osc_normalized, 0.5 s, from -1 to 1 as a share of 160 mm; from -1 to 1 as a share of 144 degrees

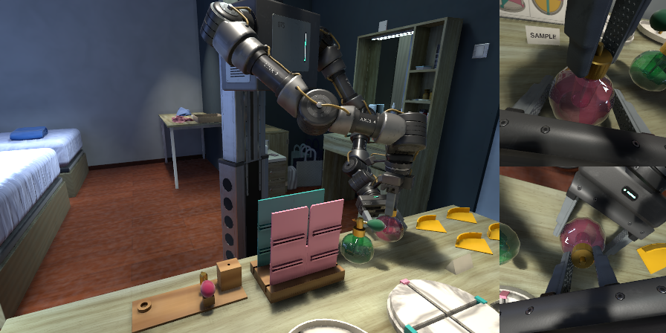R 518 -1 94, 0 0 -100, -5 100 0, 30. L 518 -2 34, 69 -62 -37, -67 -74 -1, 83. Base. Camera 749 -831 462, -68 68 -29, 71 70 -1

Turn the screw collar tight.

[0.000, 0.003, -0.001, -0.001, 0.001, 0.043, 0.28, 0.000, 0.000, 0.000, 0.000, 0.000, 0.000, -0.34, 0.000, 0.000, 0.000]
